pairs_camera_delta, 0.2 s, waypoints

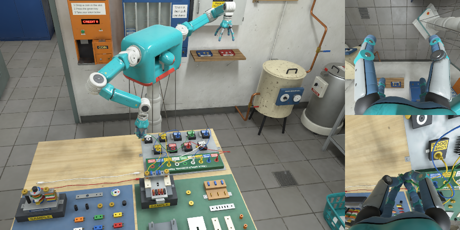R -197 124 1664, -18 84 52, 67 49 -56, 1, tips 0 -1 120, 12 0 121, 0 13 121, -6 0 122. L 381 -574 2005, -4 80 60, -59 47 -66, 126, tips 0 73 123, 73 0 123, 0 -73 123, -73 0 123. Base. Camera 1267, 4 -80 -60

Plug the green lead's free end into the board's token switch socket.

R: position x=+49 y=+6 z=-19 rotation rx=-1.7 ry=+10.9 rz=-8.6 grip=-1 thumb thumb_x=+0 thumb_y=+21 thumb_z=-17 index index_x=-31 index_y=+0 index_z=-26 middle middle_x=+0 middle_y=-32 middle_z=-26 ring ring_x=+34 ring_y=+0 ring_z=-32 | L: position x=+0 y=+0 z=+0 | base forward=+0 left=+0 turn_left=+0.0
